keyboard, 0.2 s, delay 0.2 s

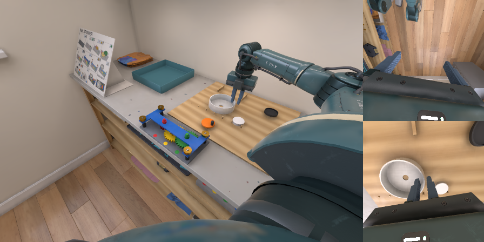R 247 387 573, 0 100 0, 82 0 -57, 18. L -370 305 -31, 0 100 0, -81 0 -59, 110. Base. Head -36 42. Camera 456, 0 67 75, 100 0 0

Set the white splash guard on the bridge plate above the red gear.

R> f8
